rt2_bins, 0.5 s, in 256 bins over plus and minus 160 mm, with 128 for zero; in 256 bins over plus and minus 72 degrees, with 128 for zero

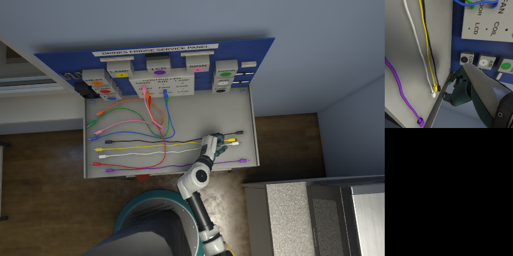R 347 -452 61, -3 -78 -62, 100 -3 -1, 11, tips 15 28 124, 15 66 126, 7 44 74, -10 40 66, -22 39 60. Base. Camera 236 -290 1270, 17 -6 -98, -32 -95 0

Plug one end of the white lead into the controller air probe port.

0 122 123 114 128 127 117 225 128 128 128 128 128 128 128 128 128 128 128 128 128 128 128 128 128 128
